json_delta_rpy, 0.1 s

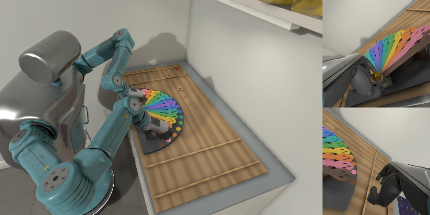R 559 -169 124, 0 0 -100, 100 0 0, 13, tips 17 27 107, 17 67 108, 6 43 74. L 461 85 75, 0 1 -100, -86 -52 -1, 14, tips 17 -25 106, 18 -65 108, 6 -44 74. Base. Camera 538 -632 719, 5 74 -67, 100 -6 1

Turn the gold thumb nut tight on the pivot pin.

{"left": {"position": {"x": 0.3, "y": 0.5, "z": -0.1}, "rotation": {"roll": -0.2, "pitch": 0.4, "yaw": -11.2}, "grip": 0.00, "thumb": {"thumb_x": 0.8, "thumb_y": -1.3, "thumb_z": -0.2}, "index": {"index_x": 0.9, "index_y": 0.7, "index_z": -0.2}}}
